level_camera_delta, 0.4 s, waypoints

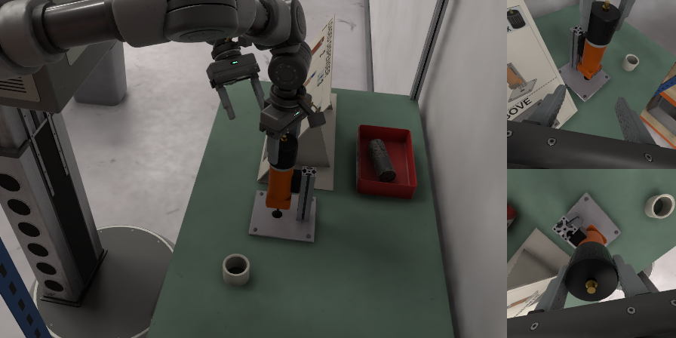R 79 709 794, 0 100 0, -63 0 -77, 59. L 2 715 936, 35 62 -70, -89 0 -45, 70. Base. Camera 1704, 2 70 72, 100 -2 0

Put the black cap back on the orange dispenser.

R499500501500588500490 L500501499 B499500500
